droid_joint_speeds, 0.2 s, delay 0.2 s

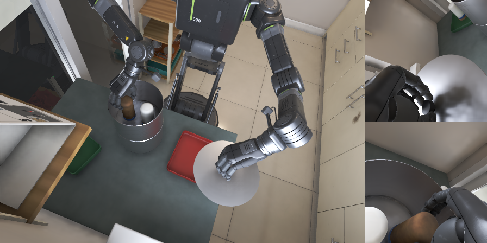R joints 116 33 -124 108 67 -73 107, 506 -181 265, -1 0 -100, 88 -47 0, 44, tips 14 17 124, 24 77 125, 6 77 125, -10 40 58, -21 40 53. L joints 78 29 -37 52 77 -81 -61, 661 253 363, 30 3 -95, -37 93 -9, 16, tips 13 -32 124, 21 -63 125, 4 -64 125, -12 -59 122, -28 -61 109. Torso joints 386. Base. Camera 925 129 1028, -48 -8 -87, -33 94 9

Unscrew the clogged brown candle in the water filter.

[-0.06, 0.38, 0.05, -0.16, 0.61, 0.96, -2.13, 0.69, 0.000, 0.000, 0.000, 0.000, 0.000, 0.000, 0.000, 0.000, 0.000, -0.005, 0.004, -0.004, -0.001, 0.005, -0.004, 0.00, 0.01, 0.00, 0.01, 0.00, 0.00, 0.00, 0.99, 0.000, 0.000, 0.000, 0.000, 0.000, 0.000, 0.000, 0.000, 0.000, 0.000, 0.000, 0.000, 0.000, 0.000, 0.000, 0.000, 0.000, 0.000, 0.00]
